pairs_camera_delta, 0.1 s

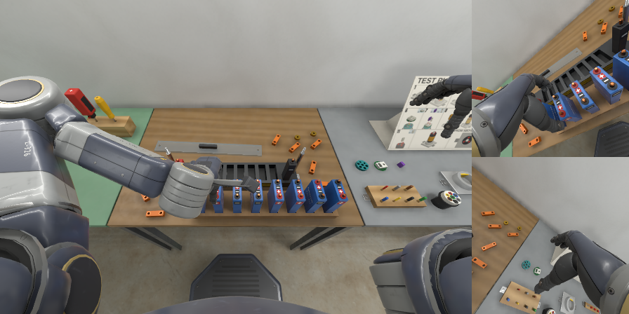R 495 -104 449, 1 58 81, -1 -81 58, 96, tips 15 -12 123, 21 106 124, 4 106 125, -13 107 122, -28 104 102. L -60 78 504, 0 58 81, 0 81 -58, 82, tips 15 1 124, 24 -95 125, 6 -96 125, -10 -40 66, -21 -39 60. Base. Head 0 54. Camera 629, 0 -58 -81

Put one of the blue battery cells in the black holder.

R: position x=+0 y=+0 z=+0 rotation rx=+0.0 ry=+0.1 rz=+0.0 thumb thumb_x=+0 thumb_y=+0 thumb_z=+0 | L: position x=+0 y=+7 z=+11 rotation rx=+0.0 ry=+0.0 rz=+0.0 grip=+1 thumb thumb_x=+0 thumb_y=+1 thumb_z=+0 index index_x=+0 index_y=+0 index_z=+0 middle middle_x=+0 middle_y=-1 middle_z=+0 ring ring_x=+0 ring_y=+0 ring_z=+0 little little_x=+0 little_y=+0 little_z=+0
